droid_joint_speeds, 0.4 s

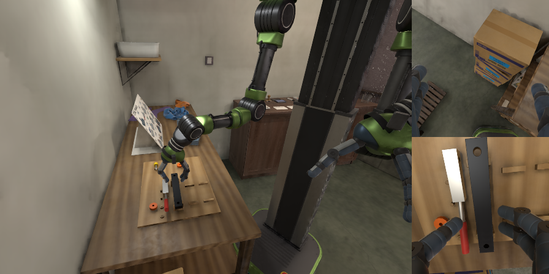R joints 4 5 91 -19 -60 -150, 554 -289 113, 0 0 -100, -86 50 0, 44, tips 0 -31 146, 12 30 146, -12 30 147. L joints 18 -2 138 52 -104 85, 502 240 382, 64 0 -77, 0 -100 0, 126, tips 0 75 145, 12 -74 147, -12 -74 147. Torso joints 769. Base. Camera 890 239 618, -62 -64 -45, -73 69 2

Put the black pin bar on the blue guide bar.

[0.00, 0.03, -0.29, -0.06, 0.22, 0.10, 0.65, 0.000, 0.000, 0.000, 0.000, 0.000, 0.000, 0.000, 0.000, 0.000, 0.00, 0.00, 0.00, 0.00, 0.00, 0.00, 0.00, 0.000, 0.000, 0.000, 0.000, 0.000, 0.000, 0.000, 0.000, 0.000, 0.000, 0.000, 0.000, 0.000]
